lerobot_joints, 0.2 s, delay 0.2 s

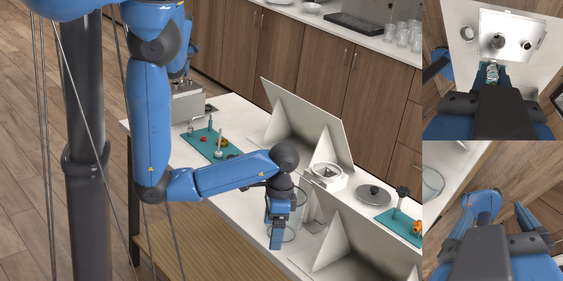R joints 0 -6 118 0 -113 0, 390 -214 193, 0 0 -100, 0 -100 0, 94. L joints 85 27 81 0 -108 38, 129 726 227, 0 0 -100, 84 54 0, 27. Torso joints 827. Base. Camera 151 -1296 1067, 5 87 -49, 100 -2 6
{"right_j1.pos": -0.2, "right_j2.pos": -5.5, "right_j3.pos": 118.4, "right_j4.pos": 0.1, "right_j5.pos": -112.7, "right_j6.pos": 0.1, "right_grip.pos": 100, "left_j1.pos": 84.6, "left_j2.pos": 27.4, "left_j3.pos": 80.9, "left_j4.pos": 0.3, "left_j5.pos": -108.3, "left_j6.pos": 38.2, "left_grip.pos": 29, "t1.pos": 827.2, "forward.pos": 0.0, "left.pos": 0.0, "turn_left.pos": 0.0}

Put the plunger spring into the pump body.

{"right_j1.pos": -0.1, "right_j2.pos": -5.5, "right_j3.pos": 118.4, "right_j4.pos": 0.1, "right_j5.pos": -112.7, "right_j6.pos": 0.0, "right_grip.pos": 100, "left_j1.pos": 87.3, "left_j2.pos": 34.8, "left_j3.pos": 68.2, "left_j4.pos": 0.0, "left_j5.pos": -102.6, "left_j6.pos": 40.4, "left_grip.pos": 0, "t1.pos": 827.2, "forward.pos": 0.1, "left.pos": -0.1, "turn_left.pos": 0.0}
